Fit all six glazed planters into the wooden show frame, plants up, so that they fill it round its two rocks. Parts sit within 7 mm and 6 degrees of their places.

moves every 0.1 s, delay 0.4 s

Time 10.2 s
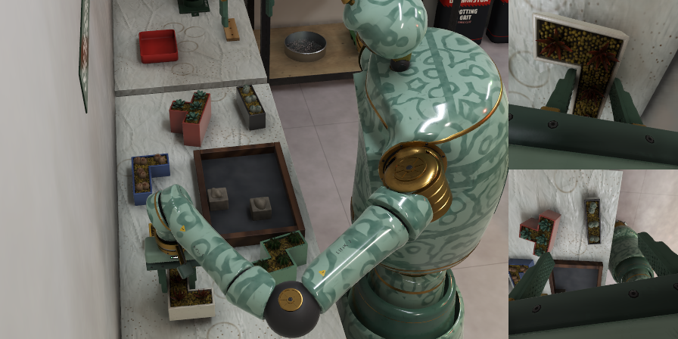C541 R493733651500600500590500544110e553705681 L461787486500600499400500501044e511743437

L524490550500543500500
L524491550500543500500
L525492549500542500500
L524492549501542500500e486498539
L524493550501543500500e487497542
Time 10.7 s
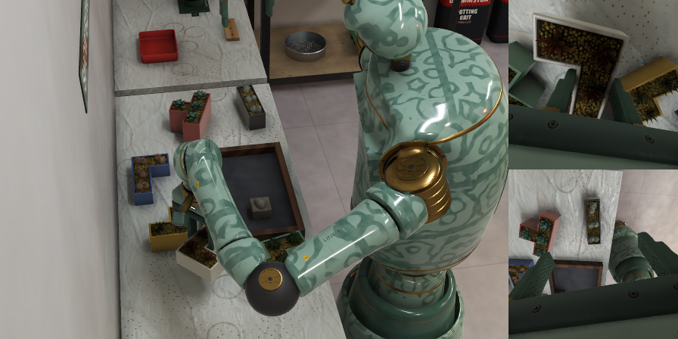C541 R492734651500600500590500544110e553705680 L473780512500600499430501571044e502743451

L525495550500543500500e489495544
L525496550500542500500e492497546
L524496550500542500500e495497547
L525498550500543500500e499500549
R501499500 L524500549501543500500e503501549
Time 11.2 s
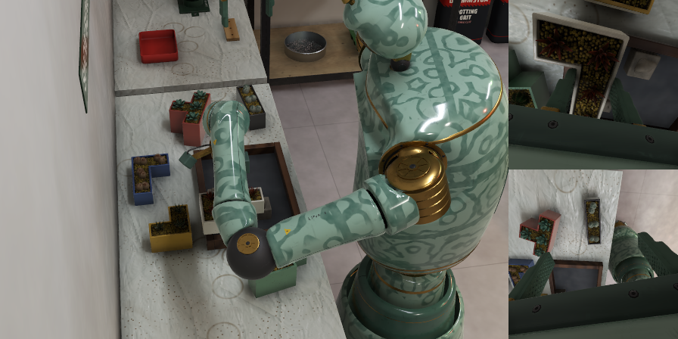C541 R493734651500600500590500544110e553705680 L485777538500600499501501600044e494742472

L525503550501543500500e506502549
L524506548501541500500e509501547
L521509543501538500500e512505542
L517512535501532500500e513509533
L511514522501523500500e509509520
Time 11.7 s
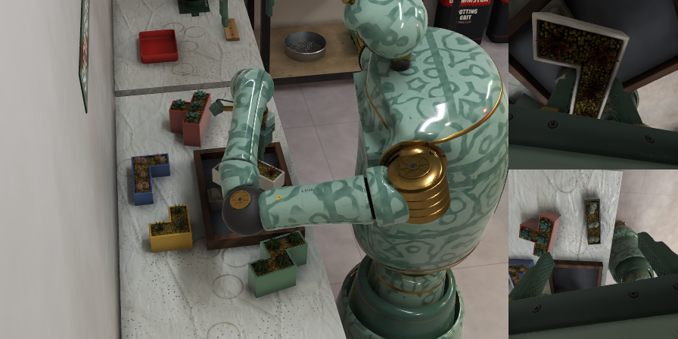C541 R493733651500600500590500544110e553705680 L497777564500600499572500570044e494742498

L505513511500515500500e506509509
L501508503500507500500e503507503
Le501503500
L500499500501500500500
hold
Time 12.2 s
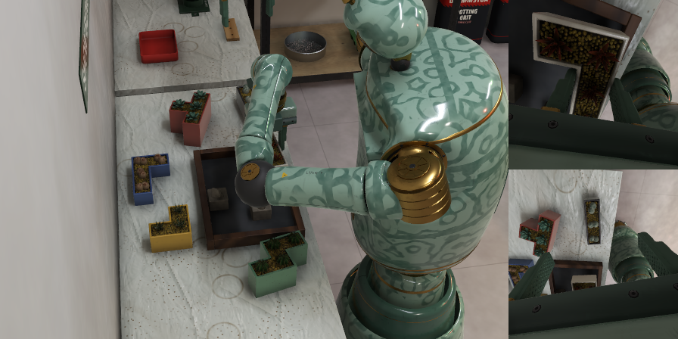C541 R493734651500600500590500544110e553705681 L506783582500600499598500519044e500745513

hold
hold
hold
L500499499
hold
